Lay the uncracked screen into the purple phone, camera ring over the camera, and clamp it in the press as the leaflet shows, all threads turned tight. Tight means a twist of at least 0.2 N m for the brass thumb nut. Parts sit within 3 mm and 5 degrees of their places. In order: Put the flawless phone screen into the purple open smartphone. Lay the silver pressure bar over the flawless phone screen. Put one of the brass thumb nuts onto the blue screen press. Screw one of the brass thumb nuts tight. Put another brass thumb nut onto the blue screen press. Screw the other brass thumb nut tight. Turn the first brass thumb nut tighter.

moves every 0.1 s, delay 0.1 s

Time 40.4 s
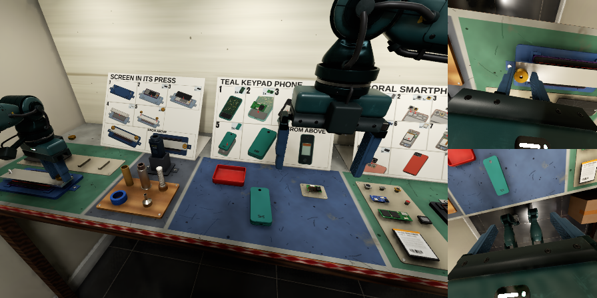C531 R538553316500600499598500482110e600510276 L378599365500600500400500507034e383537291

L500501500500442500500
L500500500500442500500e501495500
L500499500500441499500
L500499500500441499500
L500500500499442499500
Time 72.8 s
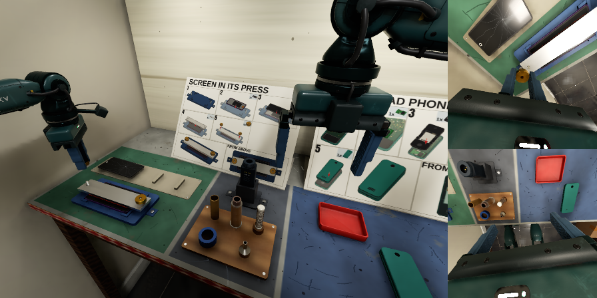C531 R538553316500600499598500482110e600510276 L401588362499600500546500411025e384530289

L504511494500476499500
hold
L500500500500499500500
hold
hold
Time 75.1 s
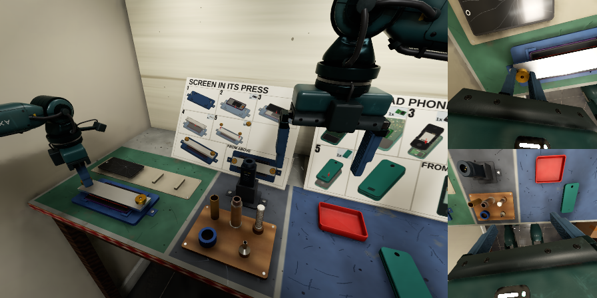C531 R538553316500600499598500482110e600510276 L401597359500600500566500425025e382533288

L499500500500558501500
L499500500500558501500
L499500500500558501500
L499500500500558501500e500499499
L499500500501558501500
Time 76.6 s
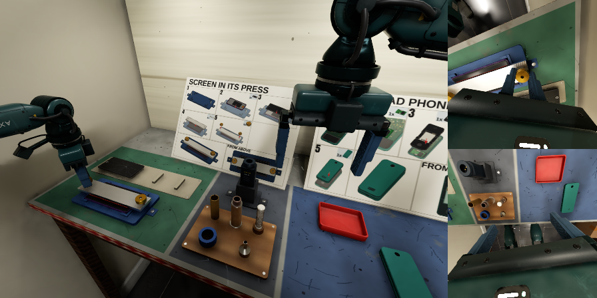C531 R538552316500600499598500482110e600510276 L401597359500600500449500586025e381535288

L500501501500559500500
L501501500500559500500
L501501500500558500500e500499500
L501501500500558500500
L501501500500558500500
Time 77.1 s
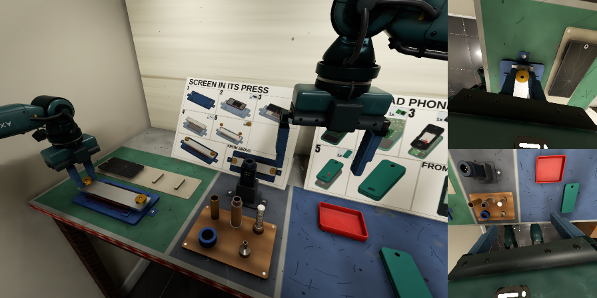C531 R538553316500600499598500482110e600510276 L401598359499600500564500577025e381536288

L500501500500559500500
L500501500500555500510
L500501500500533500508e500498499
L500500500500511500500
hold
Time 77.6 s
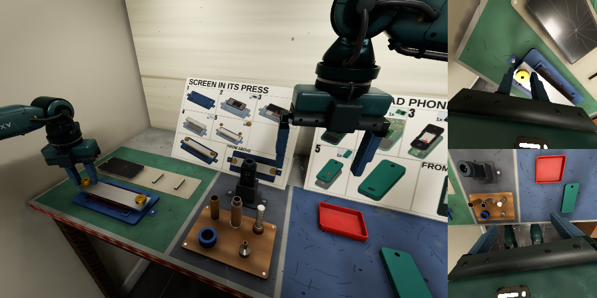C531 R538553316500600499598500482110e600510276 L401598359500600500599500513033e381537288

L500500500500496500500
L500500500500475500500
L500500500500453500500
L500500500500443500500
L500500500500442500500
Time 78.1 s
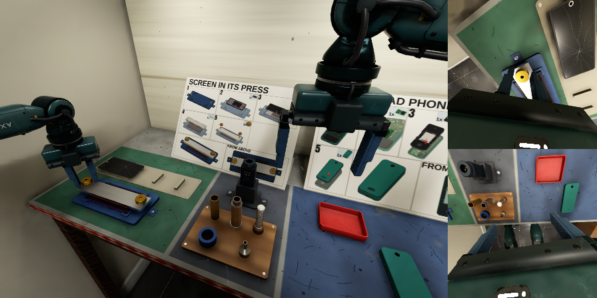C531 R538553316500600499598500482110e600510276 L401598359500600500582501557033e381536288

L500500500500441499500e500497499
L500500500500441499500
L500499500500442500500
L500500500500442500500
L500500500500441500500e501497501
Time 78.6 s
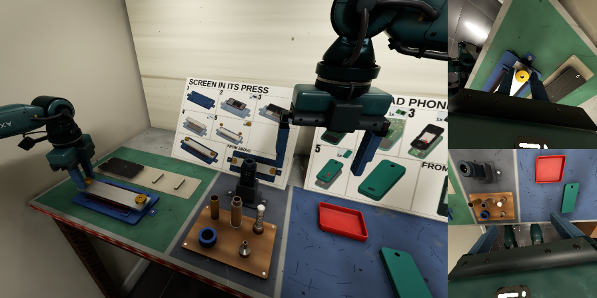C531 R538553316500600499598500482110e600510276 L401598359500600500484500599033e381536288

L500500500500441500500
L500500500501442500500
L500500500500442499500
L500500500500441499500e500498499
L500500500500441500500
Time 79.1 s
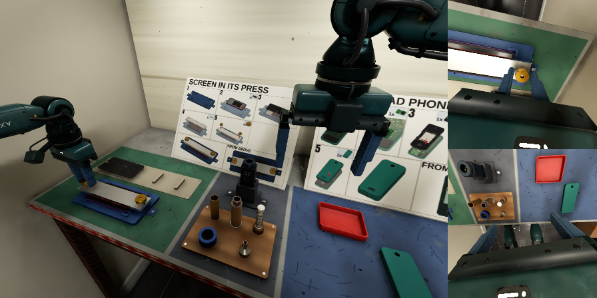C531 R538553316500600499598500482110e600510276 L401598359500600500402500518033e382535288

L500500500500442500500
L500500500500442500500e501497501
L500500500500441500500
L500499500500441500500
L500500500500442500500
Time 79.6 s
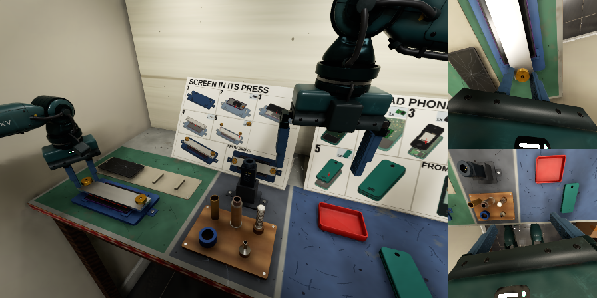C531 R538553316500600499598500482110e600510276 L401598359499600500441499419033e382534288

L500500500500442500500e501496500
L500500500500441499500
L500500500501441499500
L500501500500442500500
L500500500500446500481
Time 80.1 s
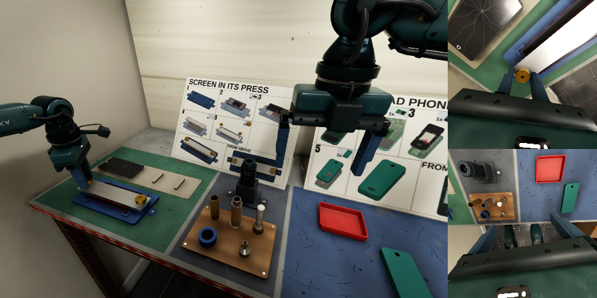C531 R538552316500600499598500482110e600510276 L401598359500600500547500412033e382533288

L500500500500466500500
L500500500500488500500
hold
L500500500500504500500
L500500500500525500500e501497501
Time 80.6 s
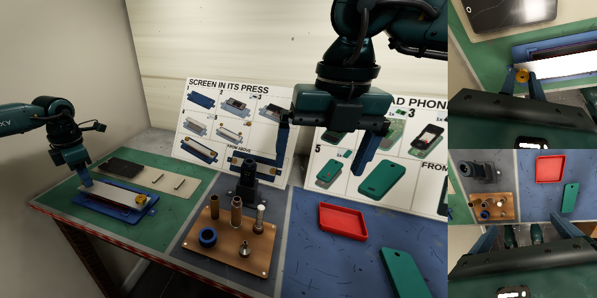C531 R538552316500600499598500482110e600510276 L401598359499600500571500429026e382533288

L500500500500548500500
L500500500500557500500
L500500500500558501500
L500500500500558501500
L500500500500559501500e501498502
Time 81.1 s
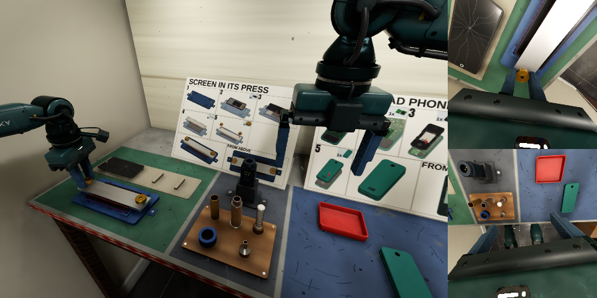C531 R538552316500600499598500482110e600510276 L401598359500600500476500403026e382534288

L500500500500559501500
L500500500500559501500
L500500500500559501500
L500500500500558501500
L500500500500558501500
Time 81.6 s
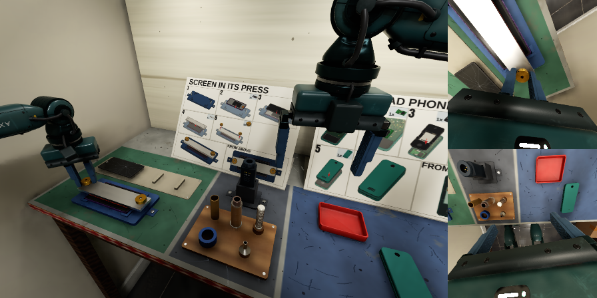C531 R538553316500600499598500482110e600510276 L401598359500600500405500469026e381535288

L500500500500559501500e501499502
L500500500500559501500
L500500500500559501500
L500500500500558501500
L500500500500558501500e500499499
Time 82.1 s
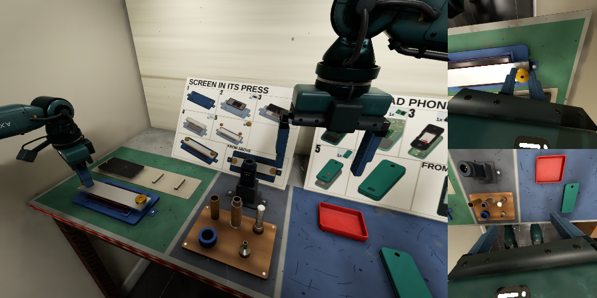C531 R538553316500600499598500482110e600510276 L401598359500600500431500572026e381536288

L500500500501559501500
L500500500501559501500
L500500500500558501500
L500500500500558500500e500499499
L500500500500559500500
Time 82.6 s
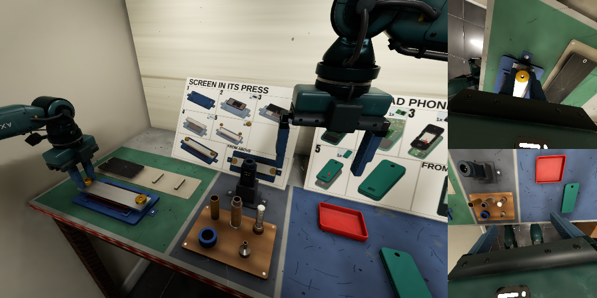C531 R538553316500600499598500482110e600510276 L401598359500600500535500594026e381536288

L500500500500559500500
L500500500500559500500
L500500500500554501510
L500500500500533501508
L500500500500512500500
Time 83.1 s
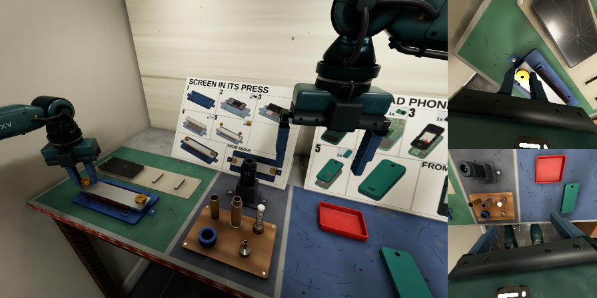C531 R538552316500600499598500482110e600510276 L401598359499600500598501517033e381537288

hold
hold
hold
L500500500500475500500e500497499
L500500500500450500500
L500500500500442500500
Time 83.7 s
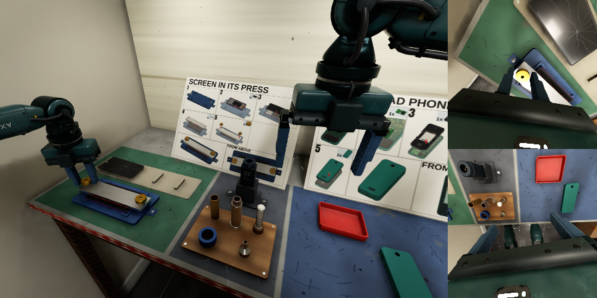C531 R538552316500600499598500482110e600510276 L401598359500600500596501528034e381537288

L500500500500441500500e501497501
L500500500500441499500
L500500501501442499500
L500501500500442500500
L500500499500441500500e500497499
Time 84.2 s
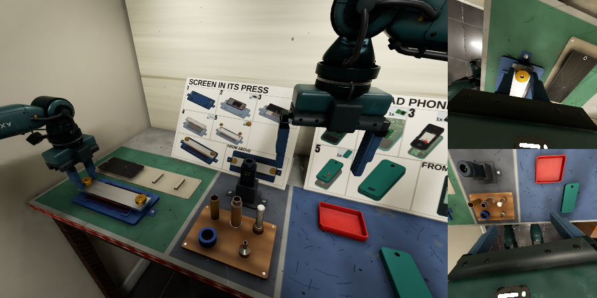C531 R538553316500600499598500482110e600510276 L401598359500600500517500598034e381536288

L500499500500441500500
L500499500500442499500
L500501500500442499500
L500501500500441500500
L500500500500441500500e501496501
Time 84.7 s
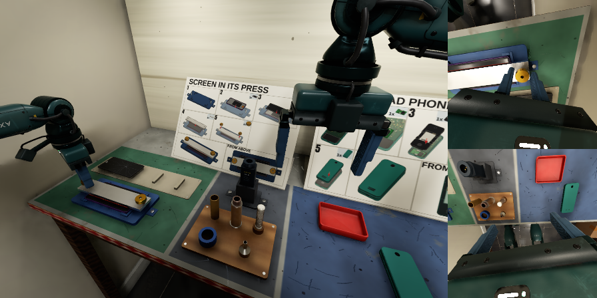C531 R538552316500600499598500482110e600510276 L401598359500600500419500559034e381535288

L500499500500442500500
L500499500500442500500
L500500500500442500500
L500500500500441500500
L500500500500441500500e501496500
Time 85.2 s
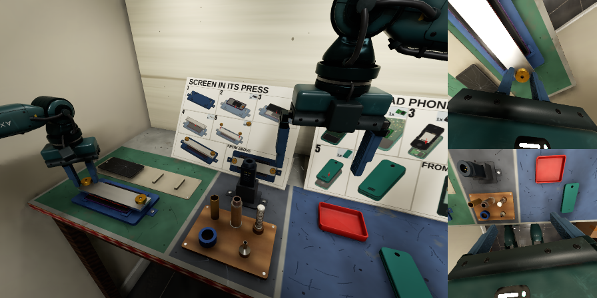C531 R538553316500600499598500482110e600510276 L401598359500600500412500453034e382535288

L500500500500442500500
L500500501501442500500
L500500500500441499500
L500500500500441499500e501497501
L500500500500442500500
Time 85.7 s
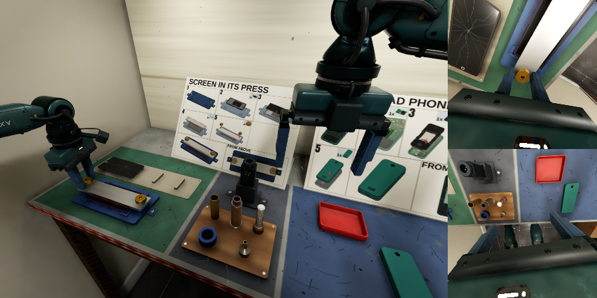C531 R538552316500600499598500482110e600510276 L401598359500600500516500401034e382533288

L500500500500446500481
L500500500500466500500
L500500500500488500500
hold
L500500500500504500500
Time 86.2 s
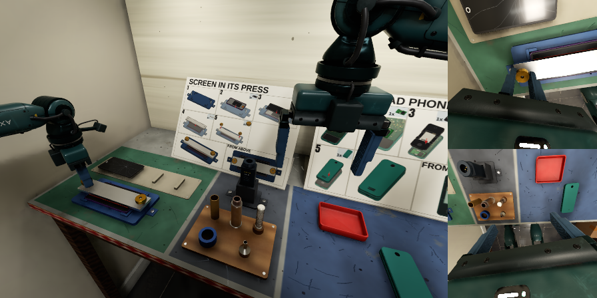C531 R538552316500600499598500482110e600510276 L401598359499600500571500430026e382533288

L500500500500525500500
L500500500500547500500
L500500500500557500500e500499500
L500500500500559500500
L500500500500559501500
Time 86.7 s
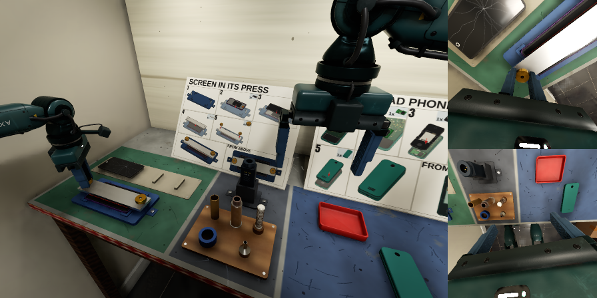C531 R538552316500600499598500482110e600510276 L401598359500600500520500402026e382534288

L500500500500558501500
L500500500500558501500
L500500500500559500500e500498499
L500500500500559500500
L500500500500558501500
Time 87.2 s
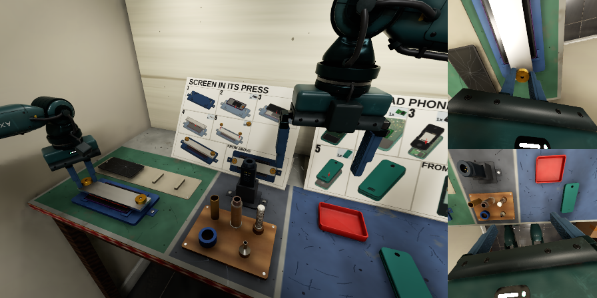C531 R538553316500600499598500482110e600510276 L401598359500600500414500449026e382534288

L500500500500559501500
L500500500500559501500
L500500500500558501500e500499499
L500500500500558501500
L500500500500559501500
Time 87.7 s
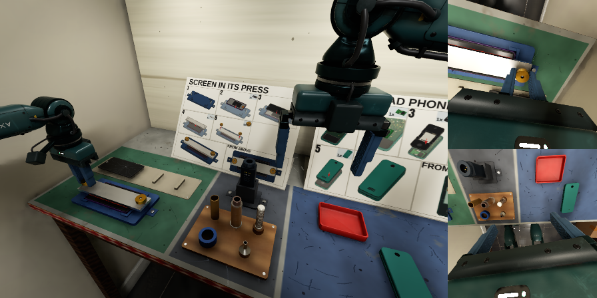C531 R538553316500600499598500482110e600510276 L401598359500600500411500545025e381535288

L500500500500559501500
L500500500500559501500
L500500500501559500500e500499501
L500500500501559500500
L500500500501558501500
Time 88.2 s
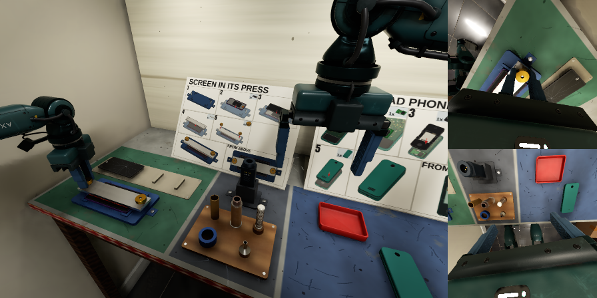C531 R538552316500600499598500482110e600510276 L401598359500600499513501599025e381536288

L500500500500558501500
L500500500500559500500
L500500500500559500500e500499500
L500500500500554500510
L500500500500533500508
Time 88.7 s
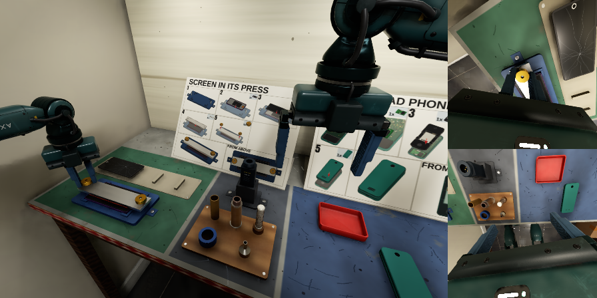C531 R538553316500600499598500482110e600510276 L401598359500600500591500541025e381537288

L500500500500512500500
hold
L500500500500496500500
L500500500500475500500
L500500500500452500500
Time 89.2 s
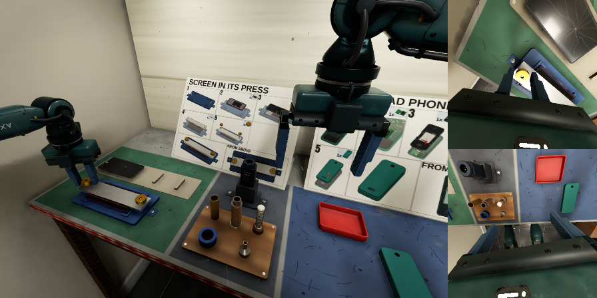C531 R538553316500600499598500482110e600510276 L401598359500600500599500515033e381537288

L500501500500443500500e501497501
L500501500500442500500
L500499500500442500500
L500500500500441499500
L500500500500441499500
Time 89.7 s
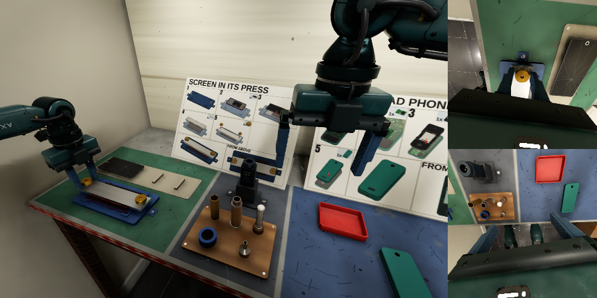C531 R538553316500600499598500482110e600510276 L401598359499600500539501592033e381536288

L500500500500441500500e501495500
L500500500500442500500
L500499500501442500500
L500500500500441500500
L500500500500441499500
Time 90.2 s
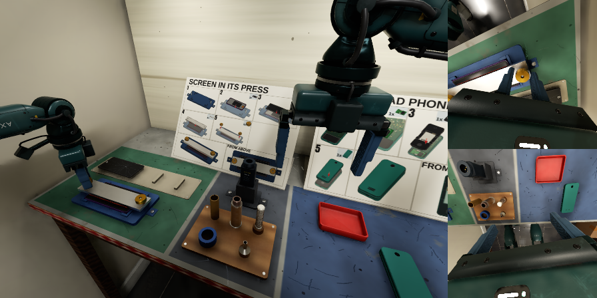C531 R538552316500600499598500482110e600510276 L401598359499600500426499567033e381535288

L500500500500442499500
L500500500500442500500e501495500
L500500500500441500500
L500499501501442500500
L500500500500442500500
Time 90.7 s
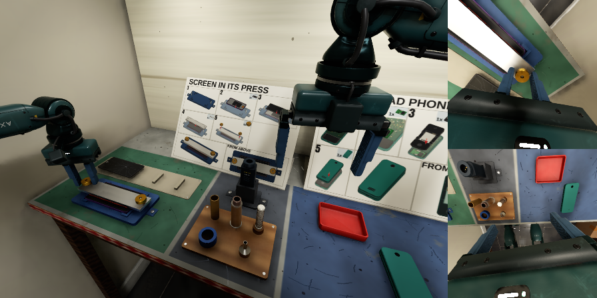C531 R538553316500600499598500482110e600510276 L401598359500600500407500463033e381534288

L500500500500441500500
L500500500500441500500e501496500
L500500500500442499500
L500500500500442499500
L500500500500441500500
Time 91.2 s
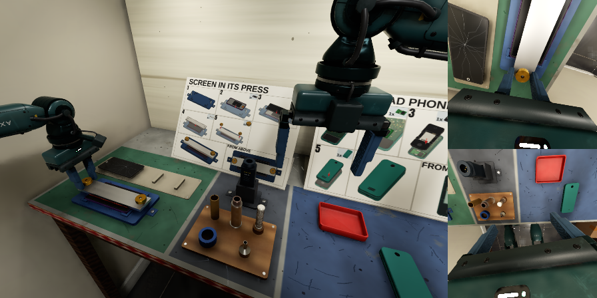C531 R538553316500600499598500482110e600510276 L401598359500600500482500402033e382533288

L500500500500441500500
L500500500500446499481e501497501
L500500500500467499500
L500500500500488500500
hold
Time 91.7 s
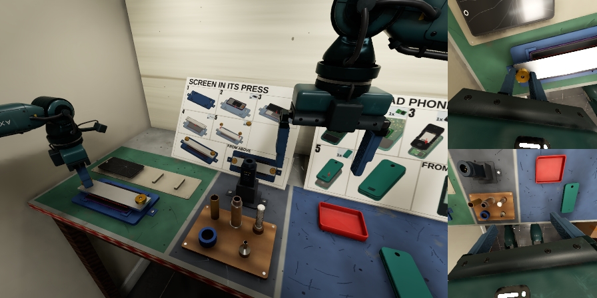C531 R538552316500600499598500482110e600510276 L401598359500600500571500430026e382533288

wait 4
L499500501
hold
hold
L499500501500525501500
L500501501500550501500
L499501501500558501500
